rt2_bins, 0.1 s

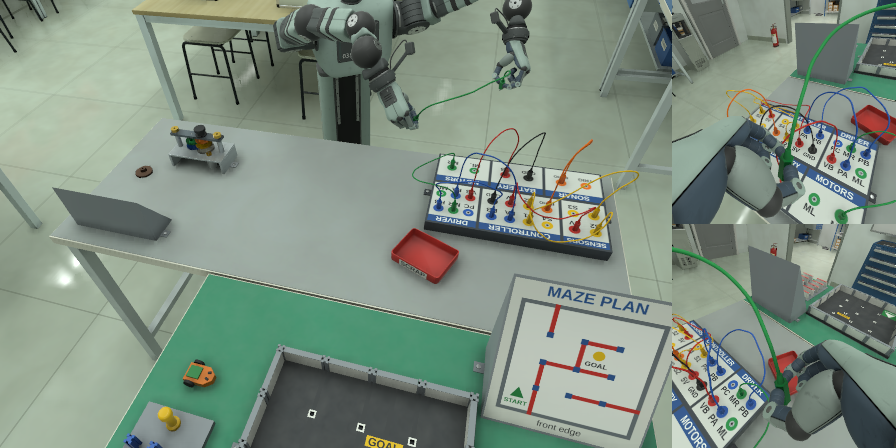R 691 -3 292, -2 62 -78, 96 -22 -19, 3, tips 15 28 90, 15 48 91, 6 38 52, -8 37 46. L 603 258 290, 14 -60 -79, -88 -44 18, 3, tips 15 -28 90, 15 -48 91, 6 -38 52, -8 -36 47. Base. Camera 1552 -367 925, -68 12 -73, 23 97 -5

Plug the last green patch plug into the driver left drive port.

0 127 146 127 134 126 125 255 128 128 128 128 128 128 128 128 128 128 128 128 132 121 128 123 126 129 255 128 128 128 128 128 128 128 128 128 128 128 128 128 128 128
